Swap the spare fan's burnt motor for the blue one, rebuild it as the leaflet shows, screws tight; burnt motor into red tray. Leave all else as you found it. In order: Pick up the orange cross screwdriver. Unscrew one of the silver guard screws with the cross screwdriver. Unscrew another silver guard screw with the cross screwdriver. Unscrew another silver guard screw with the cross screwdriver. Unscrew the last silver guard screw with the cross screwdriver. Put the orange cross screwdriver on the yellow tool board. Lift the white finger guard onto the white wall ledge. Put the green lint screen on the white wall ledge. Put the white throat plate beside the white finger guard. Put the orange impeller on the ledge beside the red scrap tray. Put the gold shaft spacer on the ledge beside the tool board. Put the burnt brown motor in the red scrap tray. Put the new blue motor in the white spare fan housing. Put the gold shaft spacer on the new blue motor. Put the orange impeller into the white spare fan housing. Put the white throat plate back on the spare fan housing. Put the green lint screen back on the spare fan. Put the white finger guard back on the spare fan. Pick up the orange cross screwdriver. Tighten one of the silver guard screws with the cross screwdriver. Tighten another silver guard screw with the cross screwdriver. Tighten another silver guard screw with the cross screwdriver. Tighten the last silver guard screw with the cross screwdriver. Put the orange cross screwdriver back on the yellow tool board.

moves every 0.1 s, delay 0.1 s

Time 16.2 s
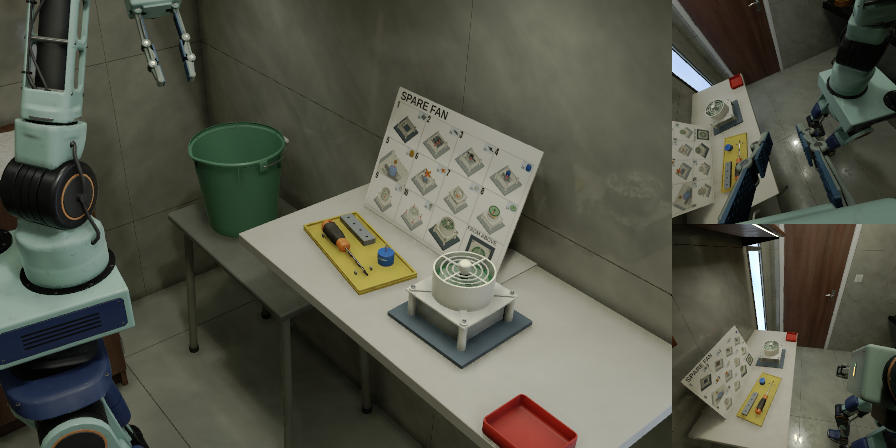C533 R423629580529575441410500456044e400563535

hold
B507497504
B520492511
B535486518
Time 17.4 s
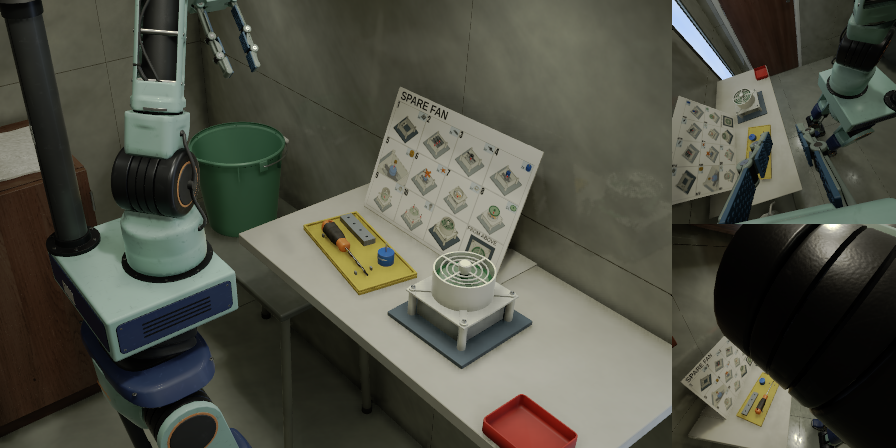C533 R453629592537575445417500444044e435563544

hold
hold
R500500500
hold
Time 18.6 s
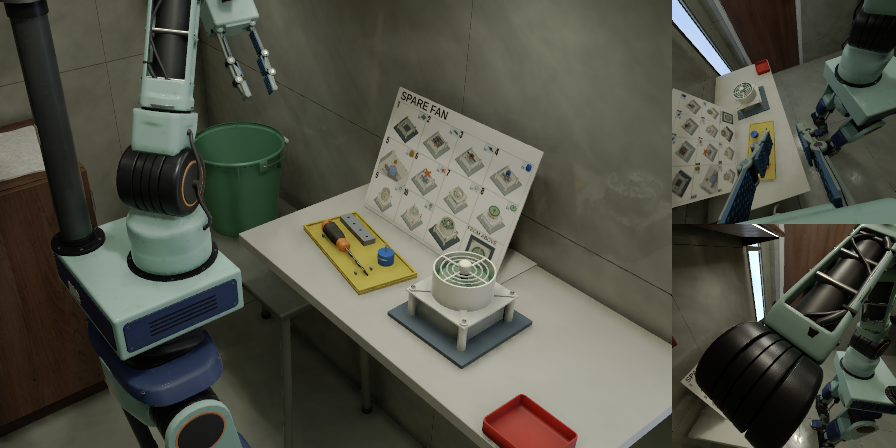C533 R460645596536575444416500446044e440566551

R522547509501502500500
R522547509
R522547509501502500500
R522546509501502500500
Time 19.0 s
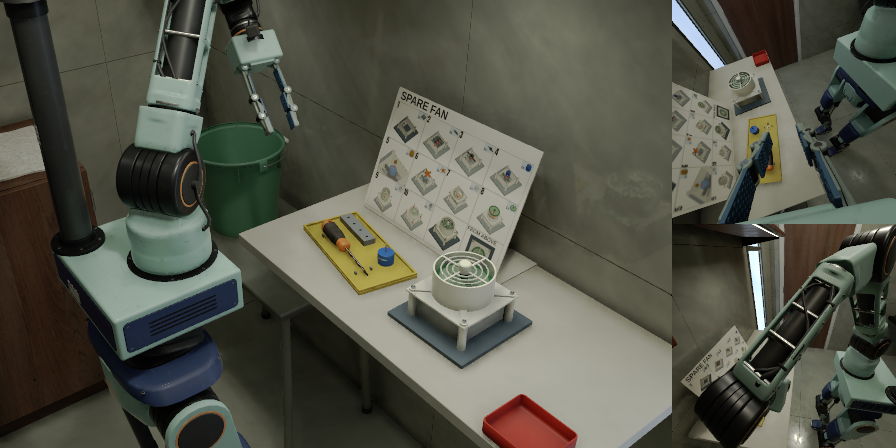C533 R470666600534575443414500449044e446573561

R522545509501502500500
R522545510501502500500
R522546509501502500500
R522546509501502500500
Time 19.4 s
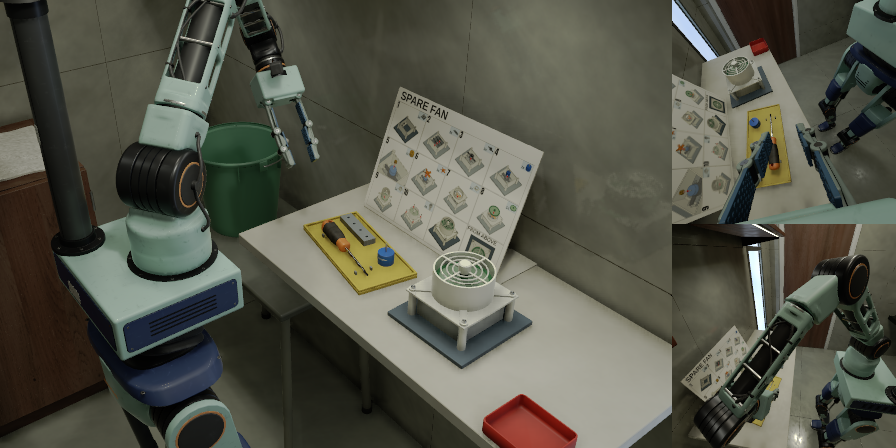C533 R480686604532575442412500452044e452584572

R522547509501502500500
R521546509
R517542508501501500500
R513537506
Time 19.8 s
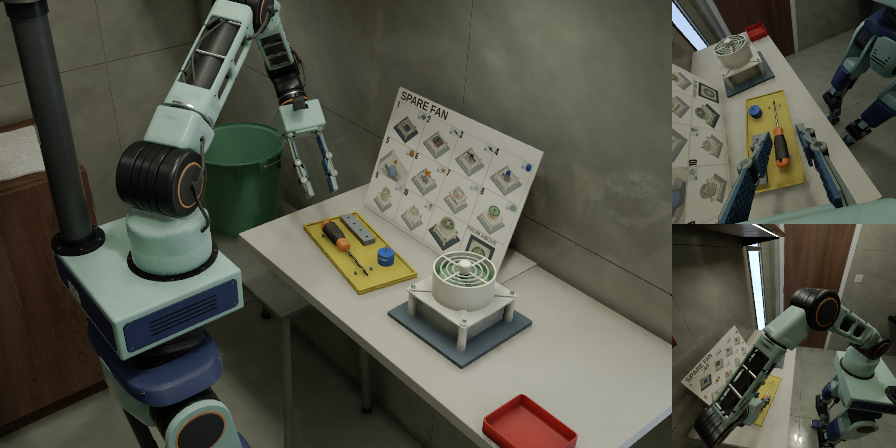C533 R489707608529575440411499455044e459599582

R508527503
R504516502502500500500
R501506501
R500502500
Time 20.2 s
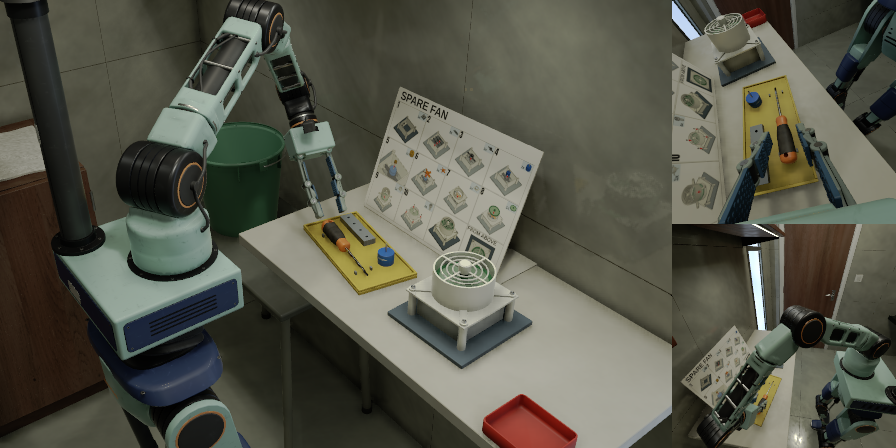C533 R493719610529575441410500456044e461609586

R500500500500500500500
hold
hold
hold
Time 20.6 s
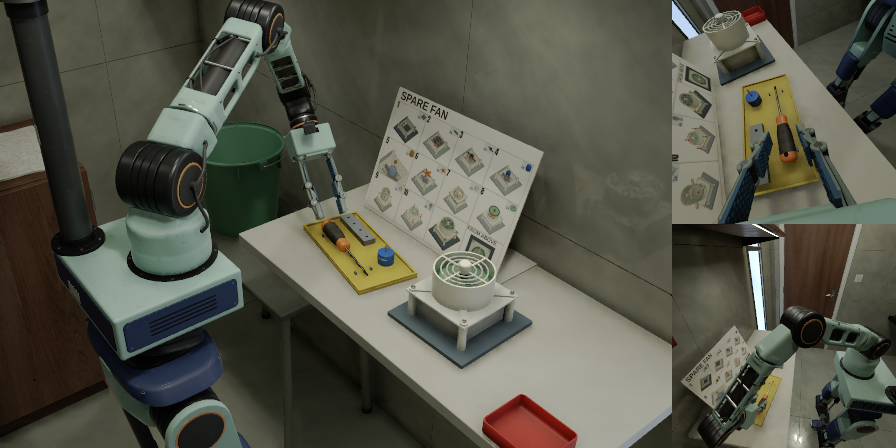C533 R493720610528576441410500457044e462609586

hold
R502511499
R504521497
R505524497499500500500
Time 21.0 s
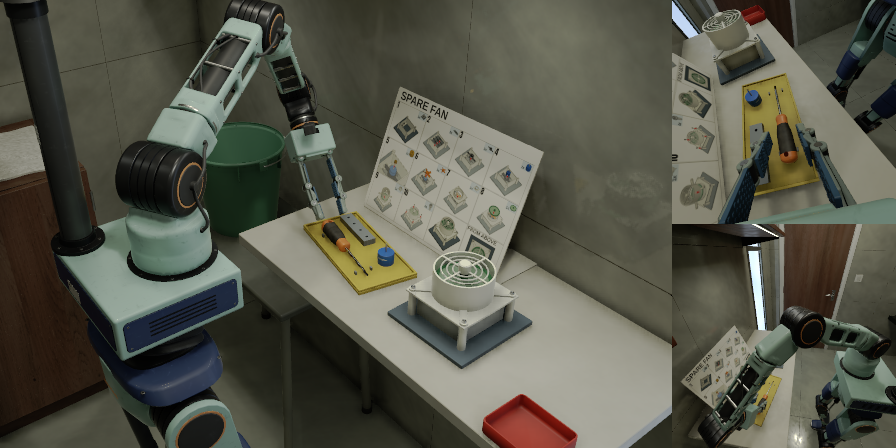C533 R493721610528576441410500457044e462610586

R504523498
R501518499
R500512500
R500506500
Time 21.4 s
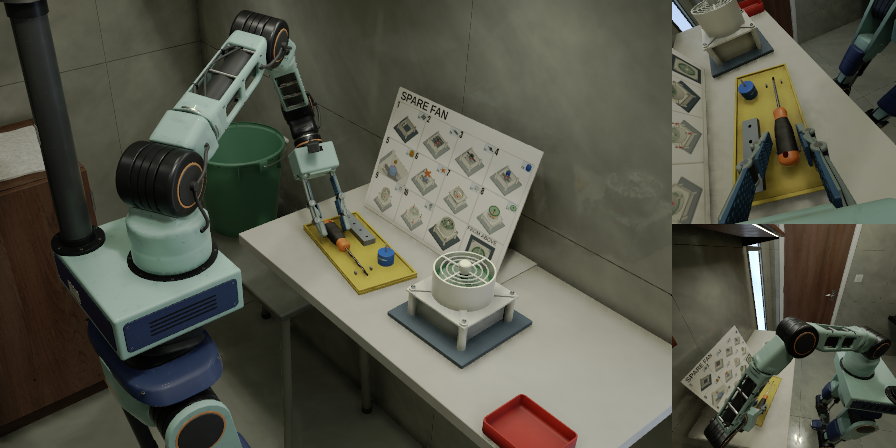C533 R495731609528575440410499457044e463617589

hold
R500500500
hold
hold
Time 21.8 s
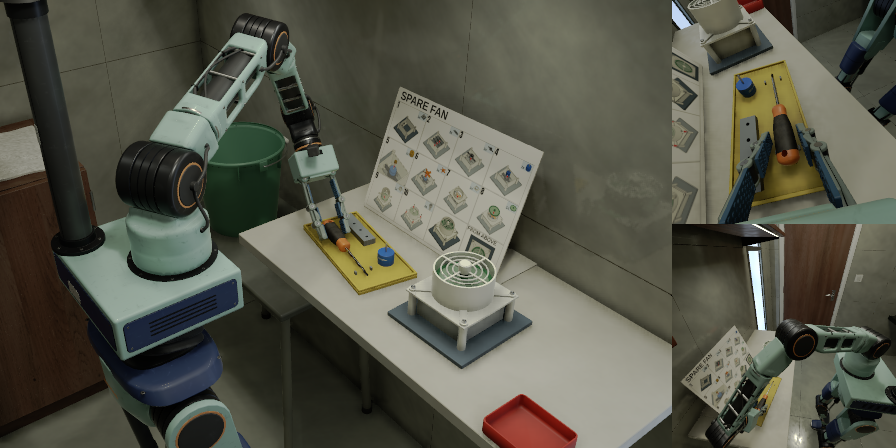C533 R495733609528575440410500457044e463618589

R500500500500500499460
R500500500500500499460
R500500500500500500460
R500500500500500500467
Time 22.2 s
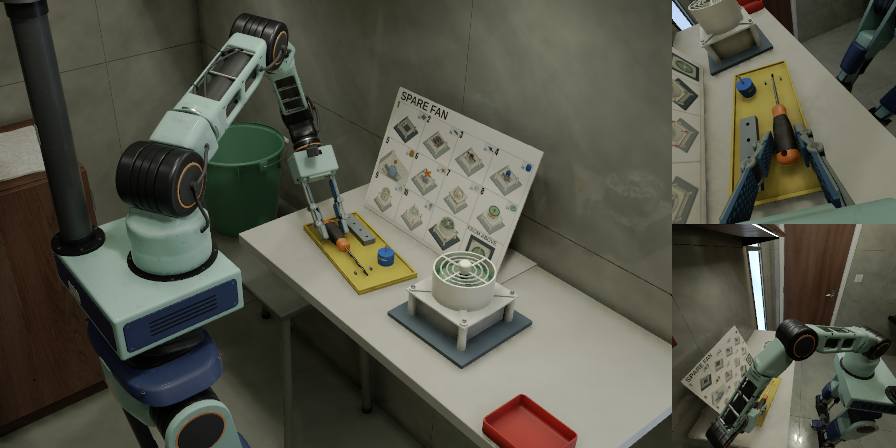C533 R495733609529575440410500457033e463618589

hold
hold
hold
hold
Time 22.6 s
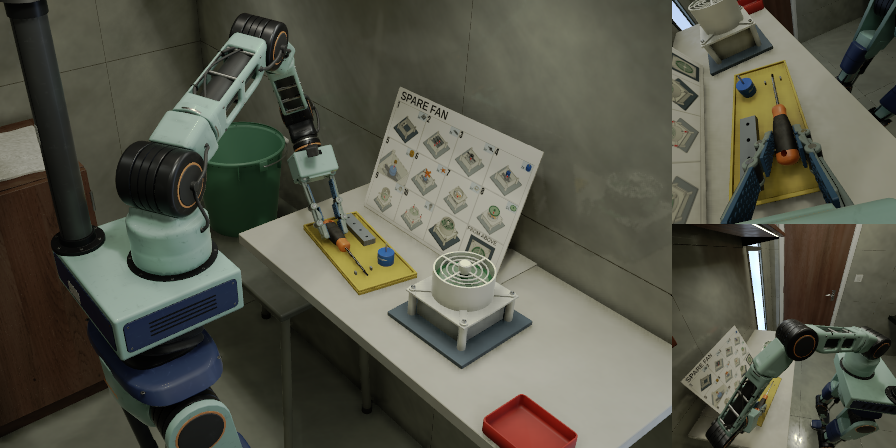C533 R495733609529575440410500457033e463618589

R500487500
R500474500502500501500
R500465501508500504500
R501464501513500507500
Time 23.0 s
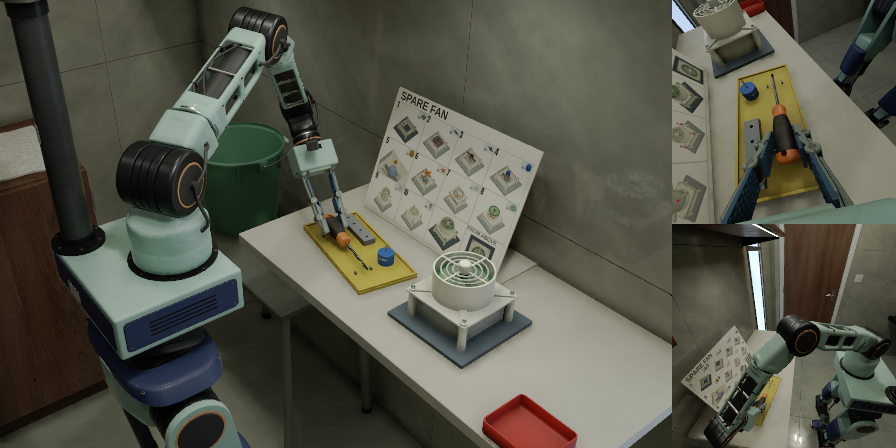C533 R495727609529576442410501456033e463613587

R501466503517500509500
R502471504520500510500
R501473504522500511500
R501473504523500512500
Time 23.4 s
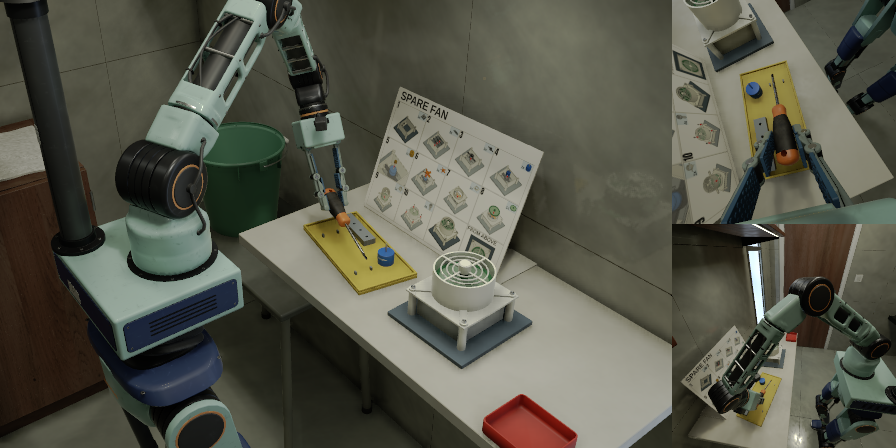C533 R496713610519591464410501456033e467591571

R501473504523500512500
R501473505523500512500
R502475505523500512500
R503478505522500511500
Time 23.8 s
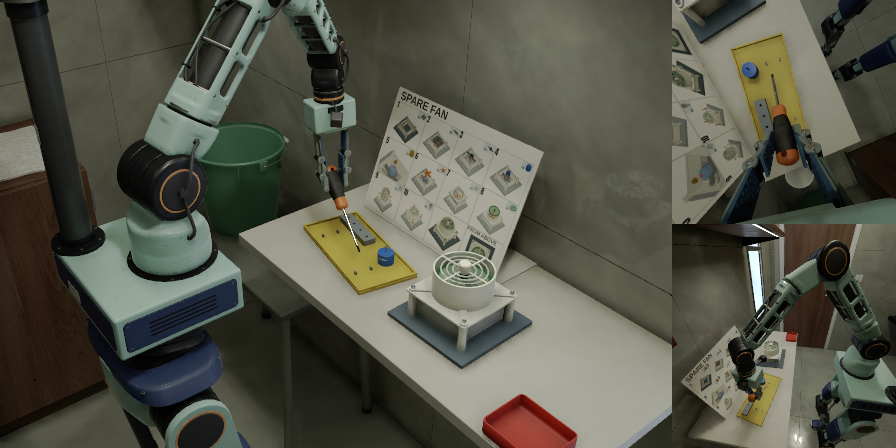C533 R496701612502600498410501456033e472575549

R506481508523499511500
R508484510524499512500e532506453
R510488512524499512500e541517452
R512491513524499512500
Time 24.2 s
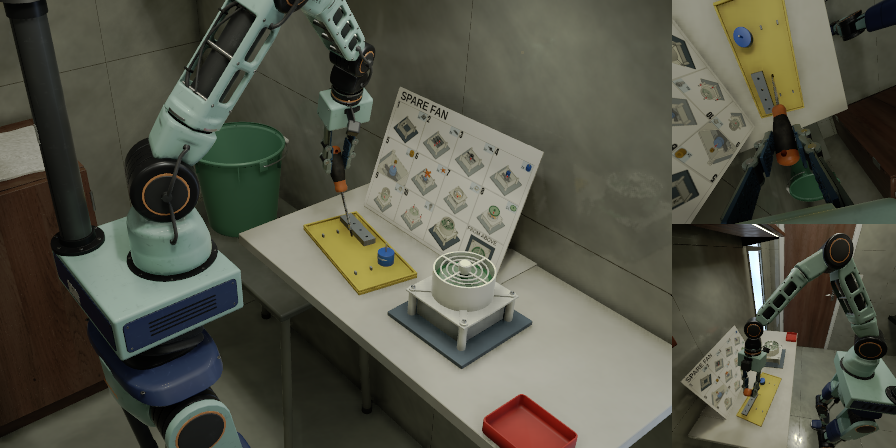C533 R498692616486594533410502456033e480573528

R513495513523499511500
R512499512521500510500
R507504508514500506500
R503508504
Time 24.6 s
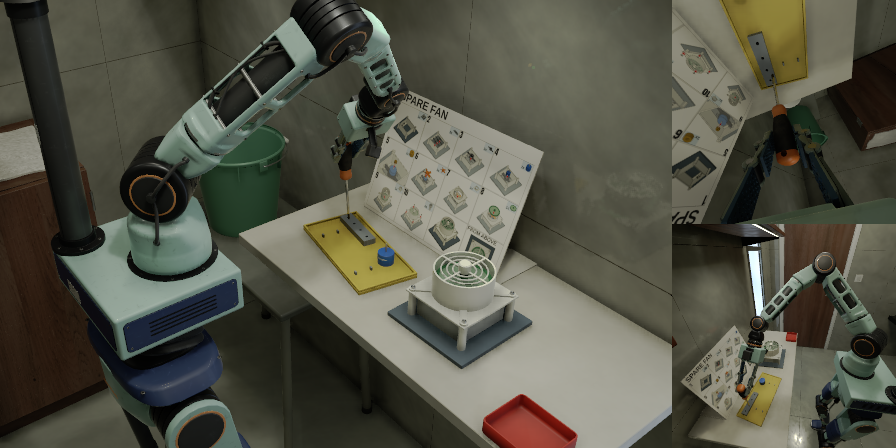C533 R503689621473575561410503456033e499587509

R500507501
hold
hold
hold
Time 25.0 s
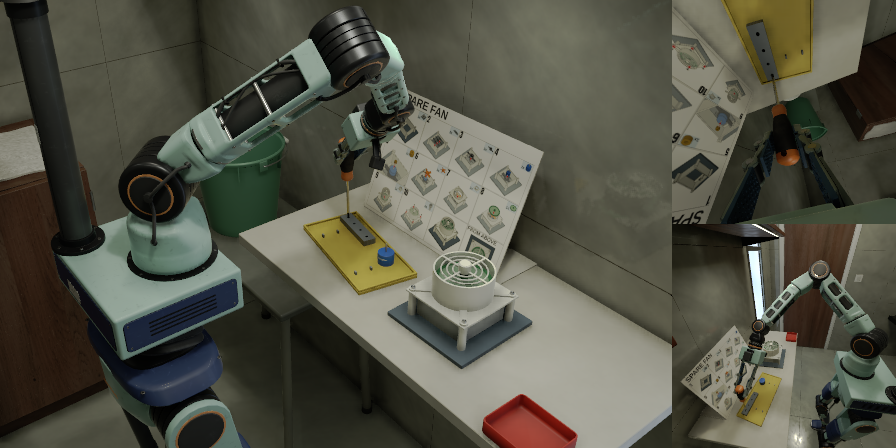C533 R504691622471571564410503456033e503592507

hold
hold
hold
R499500504
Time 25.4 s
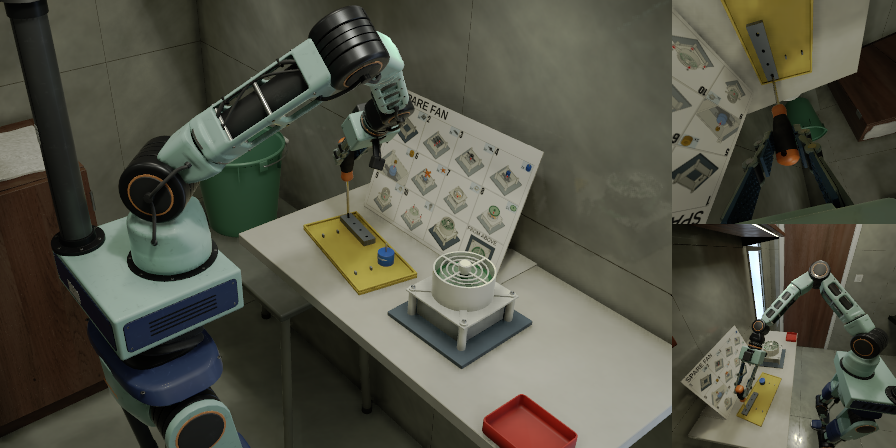C533 R504692622471571564410503456033e503592507

R499501508501500501500
R500501506
hold
hold
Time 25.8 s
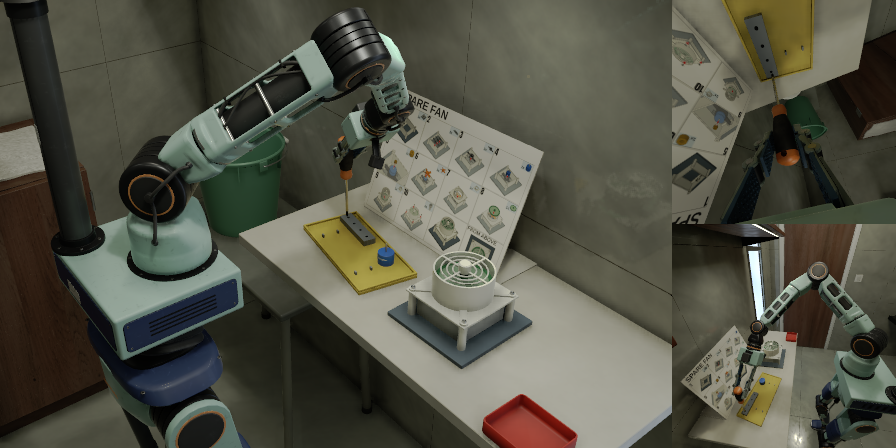C533 R504692624470570565410503456033e504593508

hold
hold
hold
R500500500500500499500
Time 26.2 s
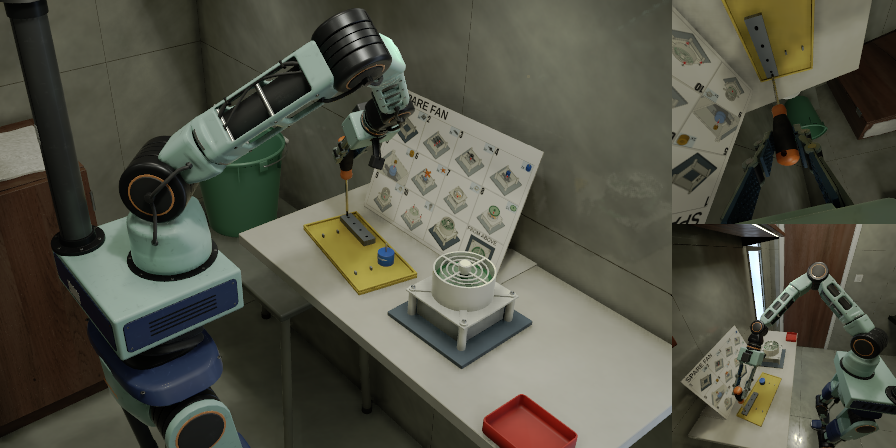C533 R504692624471570565410503456033e504593508

hold
hold
R502501499500500501500
R503502499
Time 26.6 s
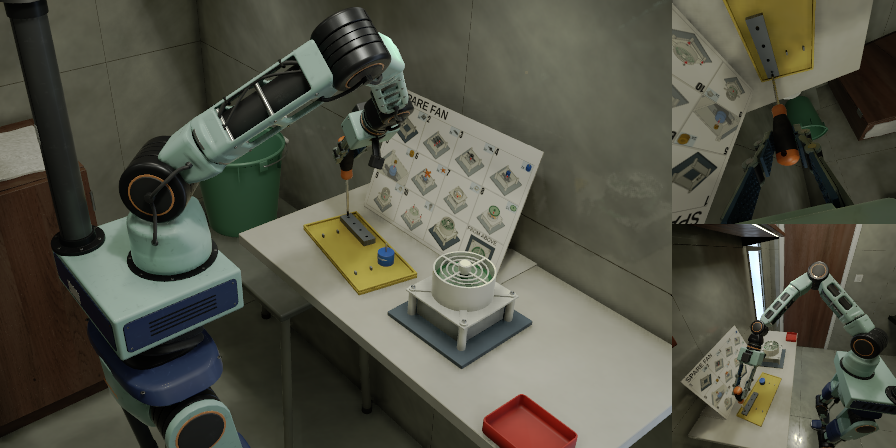C533 R504692624471570565410503456033e504593508

R502505499
R501508500
R501509500
R501509500499501500500
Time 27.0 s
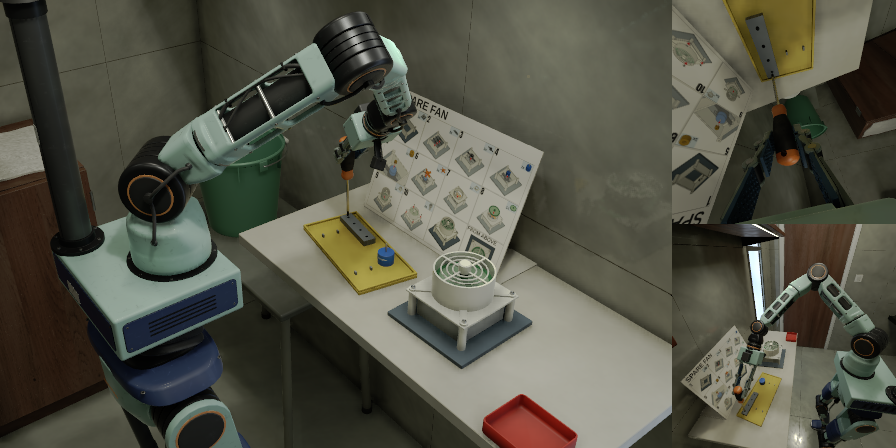C533 R505692623470570565410503456033e505595508

hold
R500509500
hold
hold
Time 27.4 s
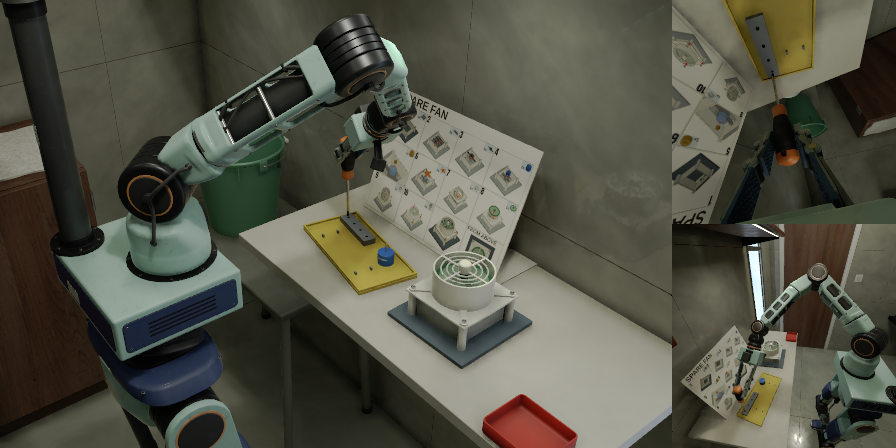C533 R505692623470569566410502457033e505595507

R500507500
R500504501
R499503501
R499501501
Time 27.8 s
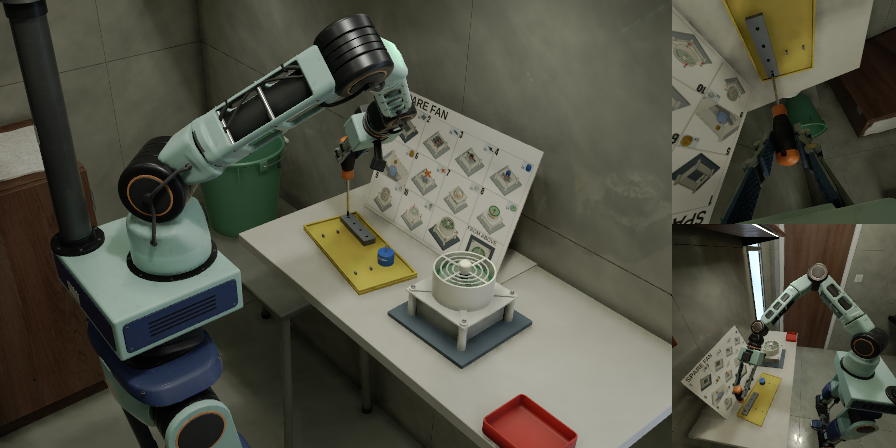C533 R505692623470569566410502457033e505595507

hold
hold
R500500498
hold
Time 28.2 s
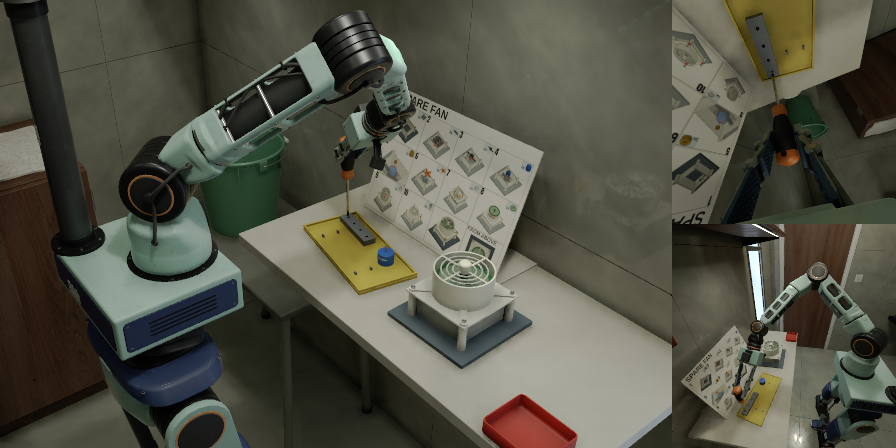C533 R505692624471570565410502457033e504594508

R500504498
R500507500
hold
R500501500500500501500
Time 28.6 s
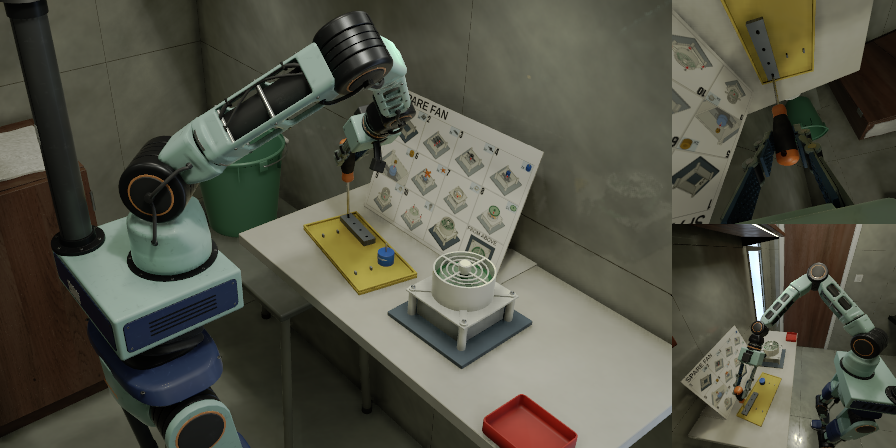C533 R505693623471570565410502457033e505594507

hold
hold
hold
hold
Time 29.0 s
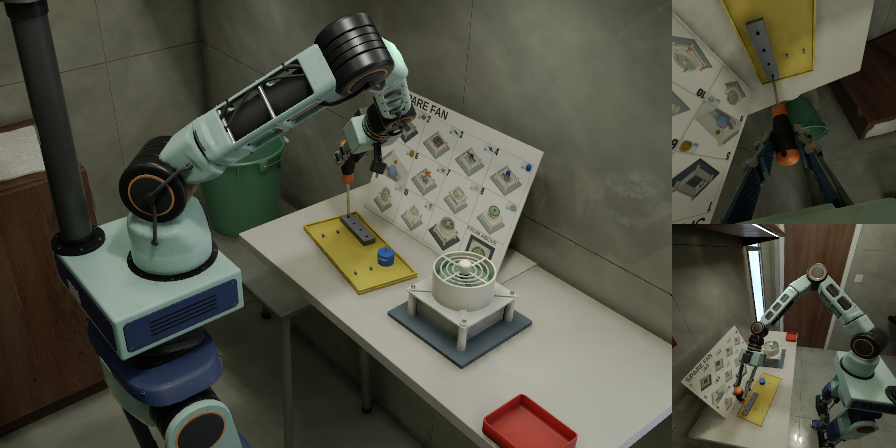C533 R505694623471570565410502457033e505595507

R498500500
hold
hold
hold
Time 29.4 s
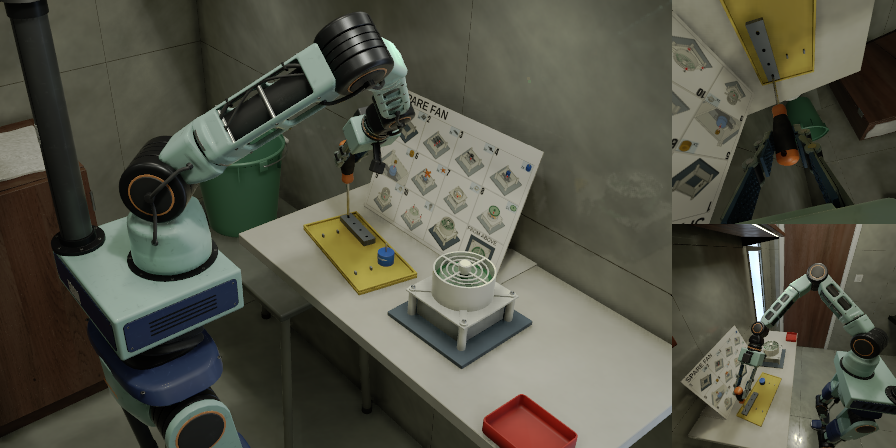C533 R505694623471570565410503457033e505594508

R500502500
R500505500
R500506500
R500504500
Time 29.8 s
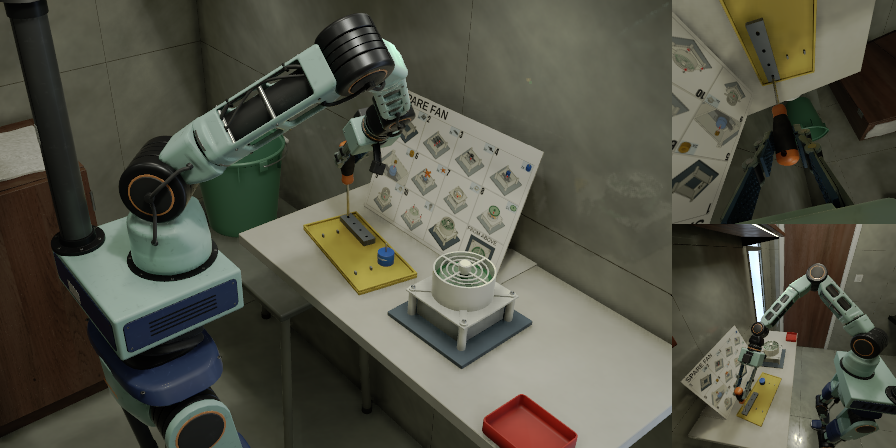C533 R505695623471570565410502457033e505595508

hold
hold
R500503500500500500513
hold
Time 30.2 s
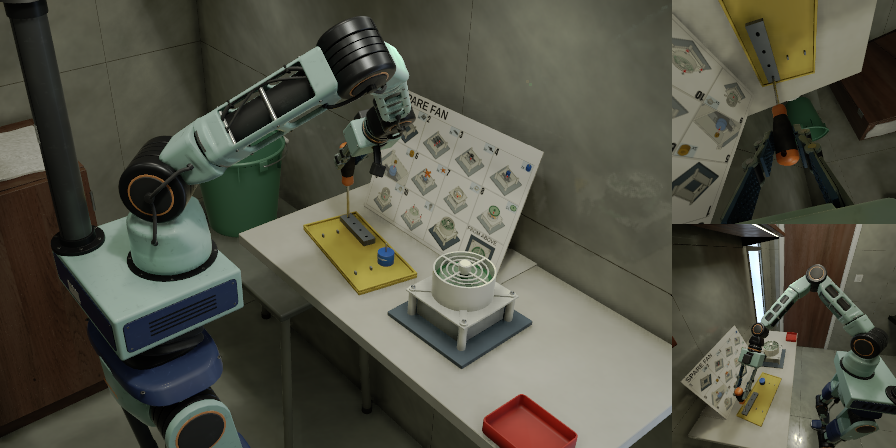C533 R505695623471570565410502457033e506596508

hold
hold
hold
hold
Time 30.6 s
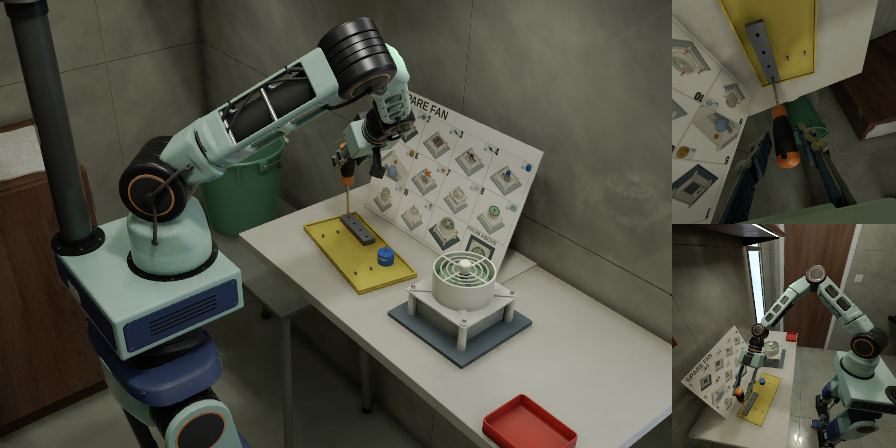C533 R505696623471570565410502457046e506596508

R500500500495500498500
R499500501487500495500
R498499503481500492500
R498499504479500490500
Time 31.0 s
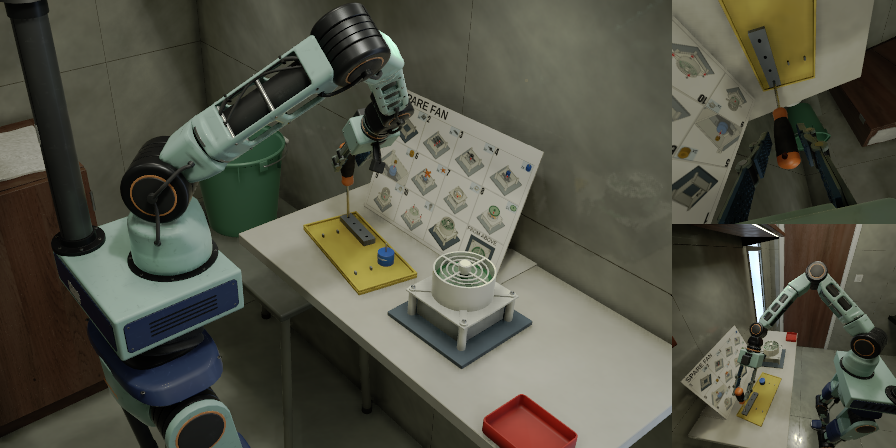C533 R505696623473576559410501457046e502590514

R499498503478501489500
R499497503478501489500
R499497503478501489500
R499498503478501489500
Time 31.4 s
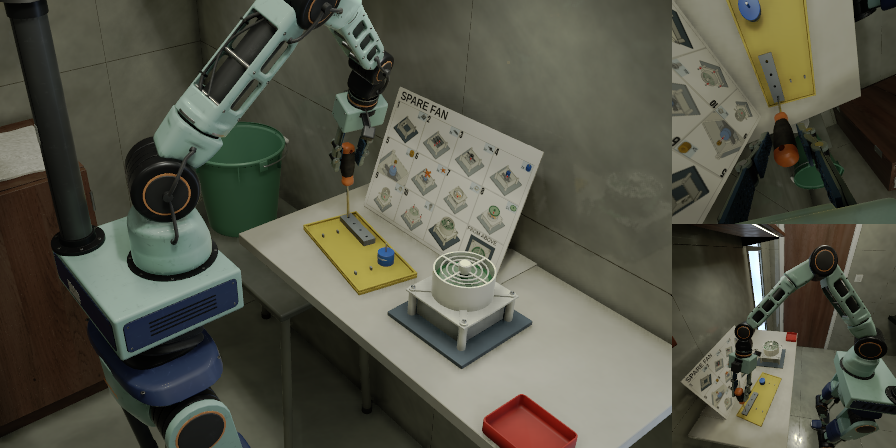C533 R504696624486594531410501457046e485579537

R499498502481500490500
R500499501486500493500
R501500500491500496500
R501501500496500498500
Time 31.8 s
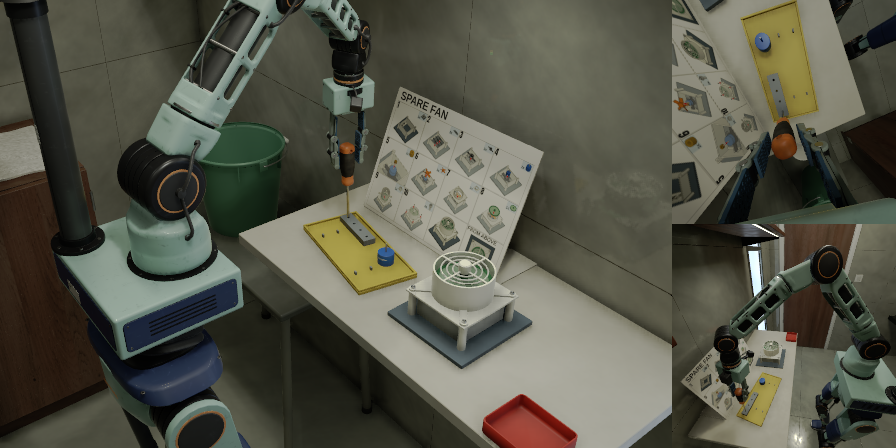C533 R503695625499600505410501457046e475580552

hold
R499500500
hold
hold
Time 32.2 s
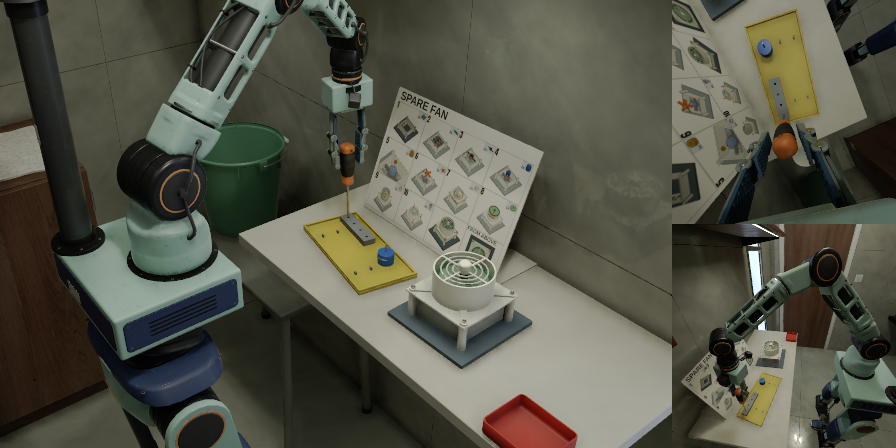C533 R503695625501600501410501457046e474580554

hold
R500500500500500500460
R500500500500500500460
R500500500500500500460
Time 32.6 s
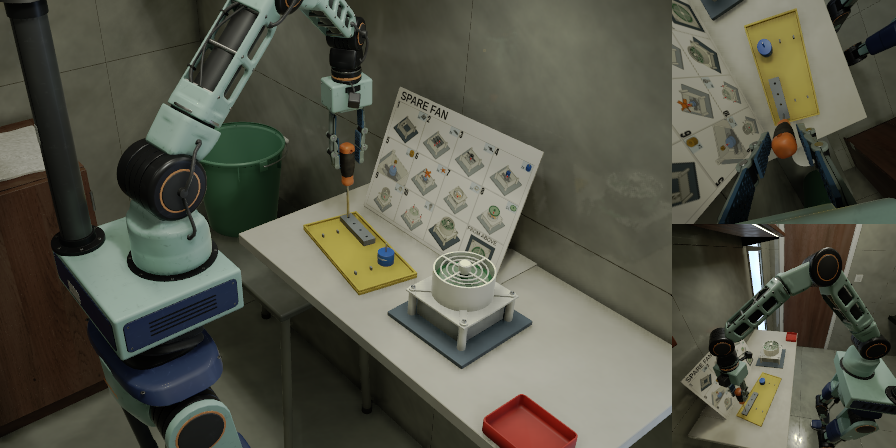C533 R503695625501600501410501457044e474580554

R500500500500500500466
hold
hold
R500491499
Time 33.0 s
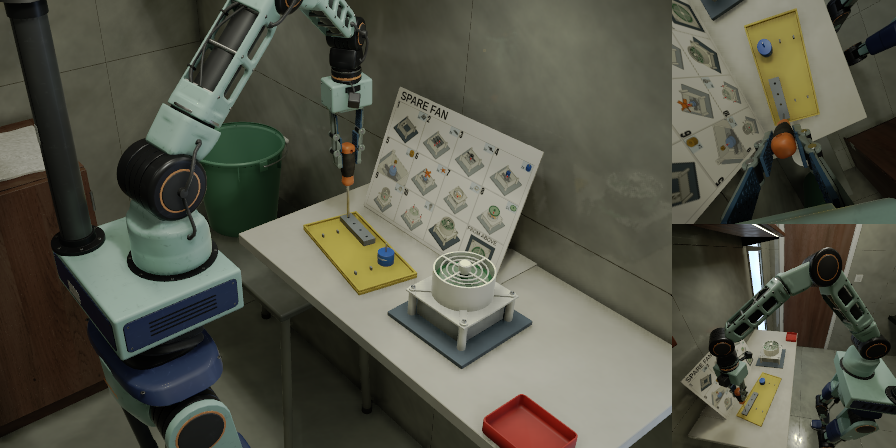C533 R503695625501600501410501457033e474580554

R500481499500501500500
R500474499500505500500
R501471497500512500500
R505471486500527500500
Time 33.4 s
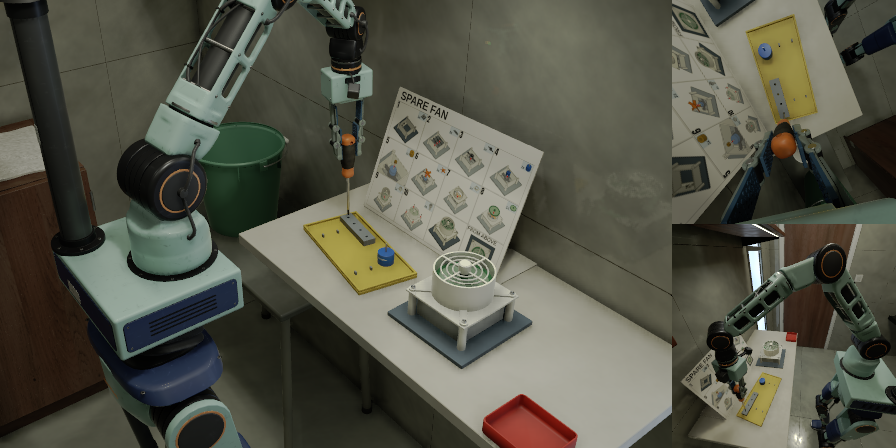C533 R503688625501600501409501460033e472578552

R509473474500540500500
R511479467500548500500
R512486465499551500500
R512490466499552500500
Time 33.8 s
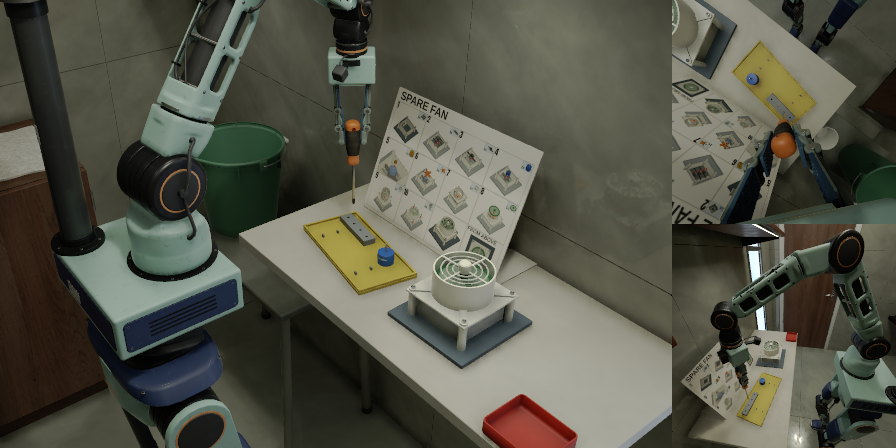C533 R507677615501600501401501514033e465570545

R512491467499552500500
R512492468499551500500
R511493470499552500500
R510492471499552500500
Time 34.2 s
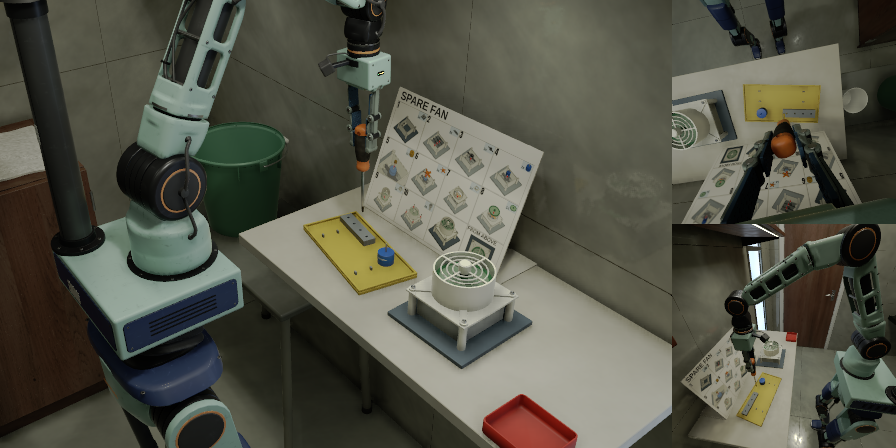C533 R512673601501600498440502580033e460566540

R510492471499552500500
R511492471500552499500
R510493472500551499500
R510492472499552499500
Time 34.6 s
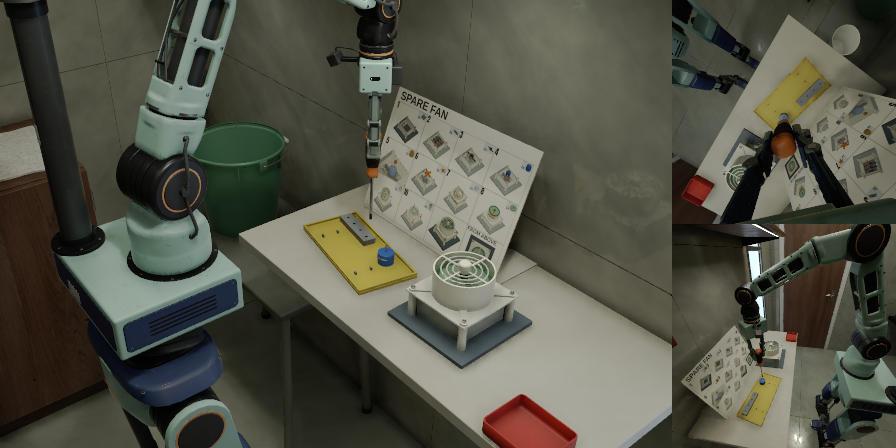C533 R517670588499600498516502599033e457564536

R510493472499552500500
R511493471499552499500
R511492470499552499500
R510492470500553499500
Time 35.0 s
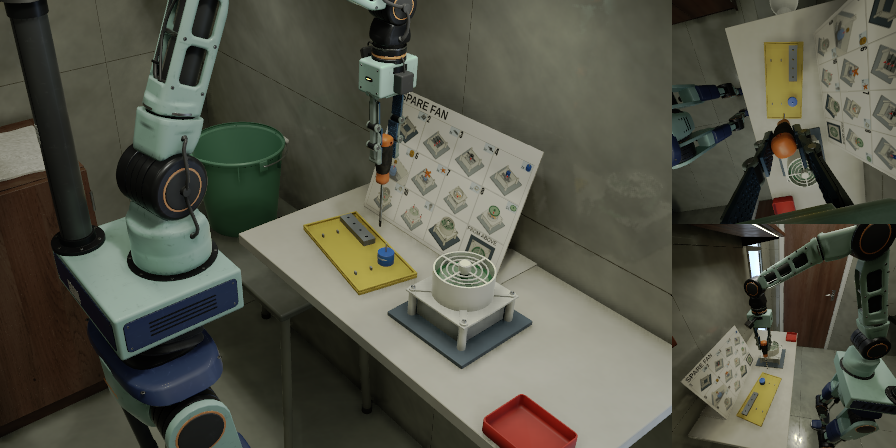C533 R522667575498600498581503558033e455562533

R510492470500552499500
R511492468499552499500
R512492468499551499500
R513492466499551499500
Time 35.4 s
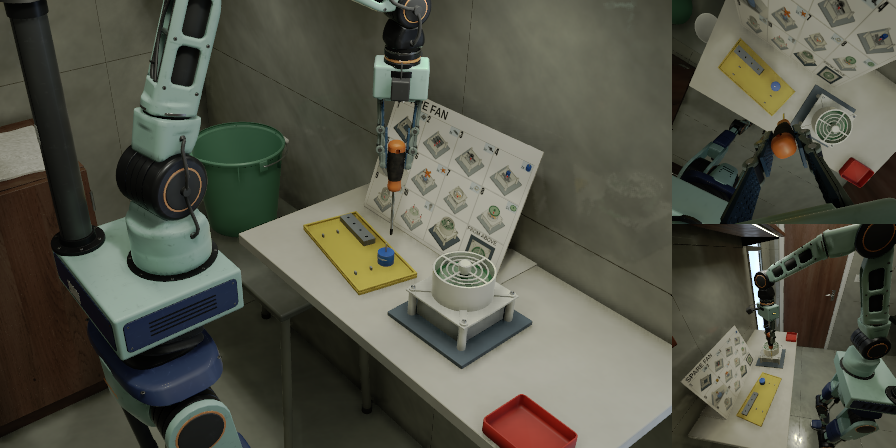C533 R526663562498600499598502481033e453560529

R513492464499550499500
R513497466500544499500
R511503470500536499500
R507508480499526499500
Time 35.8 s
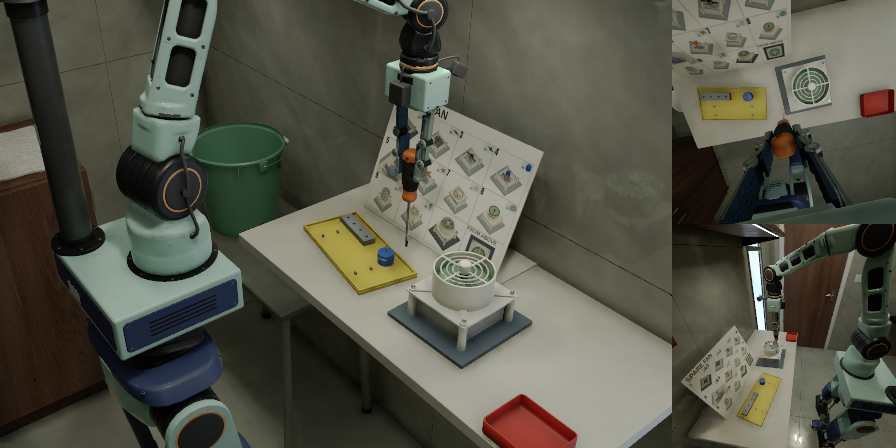C533 R532660547498600500560501420033e453560527

R503510491499516499500
hold
R500502500
R500500500500500500500
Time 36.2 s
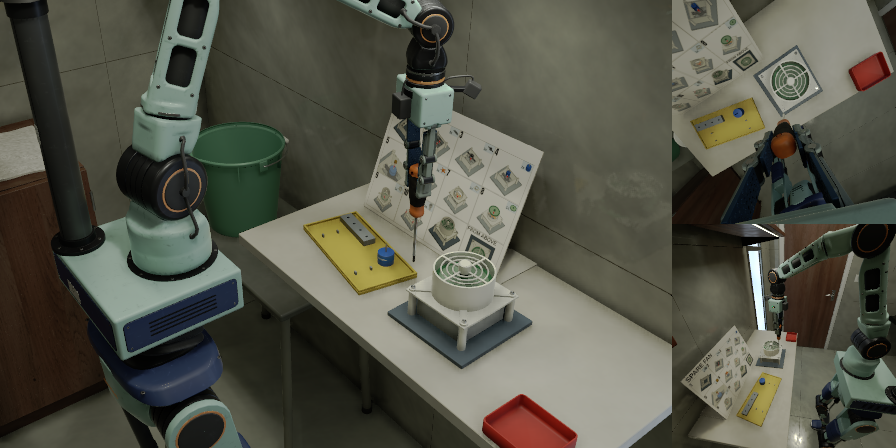C533 R534664541499600499536500407033e454560528

hold
hold
hold
hold
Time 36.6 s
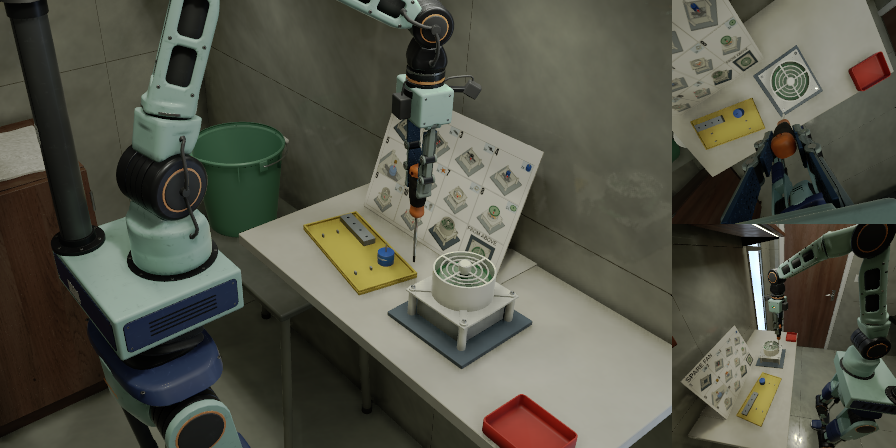C533 R534664541499600499536500407033e454560528

R500510500500502500500
R501520500500503500500
R501524500500503500500
R500523500500503500500
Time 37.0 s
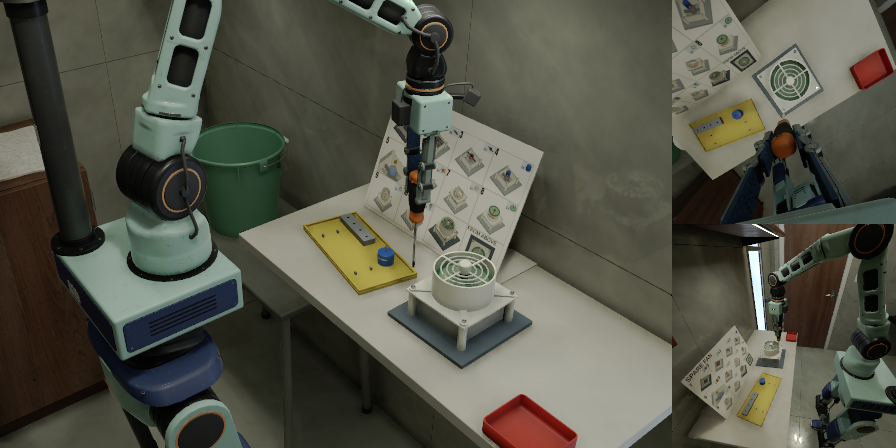C533 R534668541499600500533500406033e456561529

R500518500
R500511499500501500500
R500505499
R500501500
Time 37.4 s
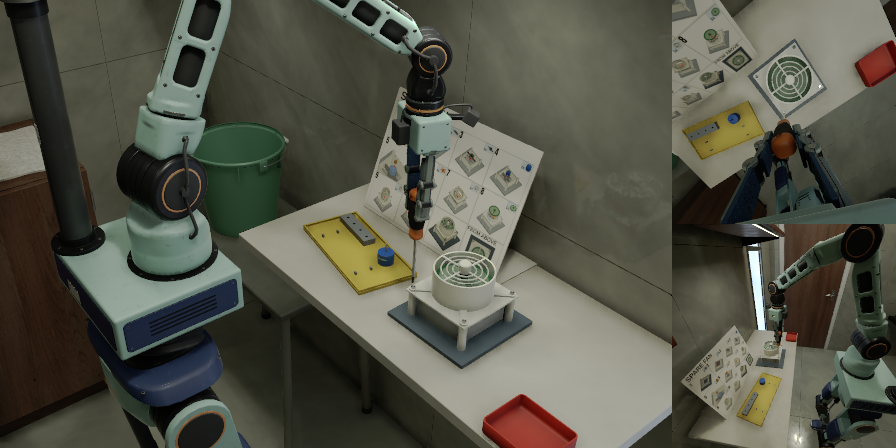C533 R535676541499600499530500405033e459563532

hold
hold
hold
hold
